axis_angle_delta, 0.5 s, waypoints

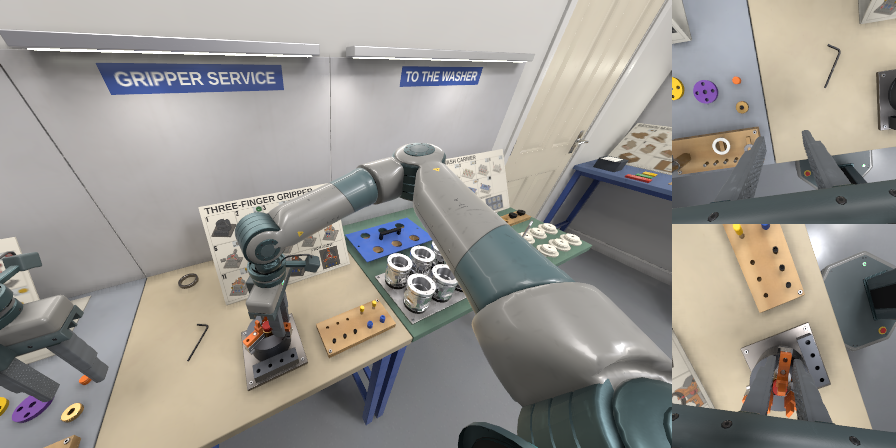R 462 -43 95, 0 0 -100, -87 49 0, 25. L 459 295 161, 0 0 -100, 0 -100 0, 54. Base. Camera 136 -35 588, 75 -34 -57, -41 -91 0

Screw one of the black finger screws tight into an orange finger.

right position: 0.0 0.0 1.6; rotation: -0.07 0.11 0.99 1.5; gripper: 2.2
left position: 0.0 0.0 0.0; rotation: 0.96 0.29 0.06 0.1
base: 0.0 0.0 0.0
